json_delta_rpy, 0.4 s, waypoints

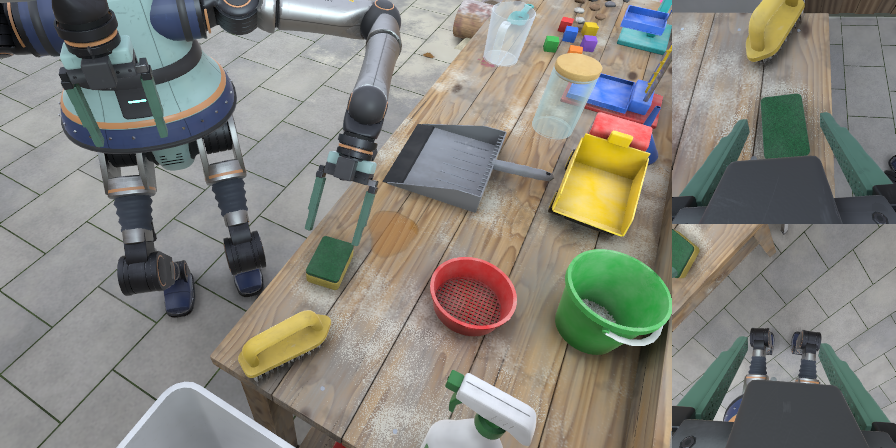R 410 30 299, 0 0 -100, 0 -100 0, 80. L 495 320 89, 50 -39 -77, -60 -80 1, 80. Camera 1026 183 731, -64 17 -75, 25 97 1

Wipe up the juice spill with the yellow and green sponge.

{"left": {"position": {"x": 12.4, "y": -7.8, "z": -36.8}, "rotation": {"roll": 0.4, "pitch": -0.4, "yaw": 1.8}}}
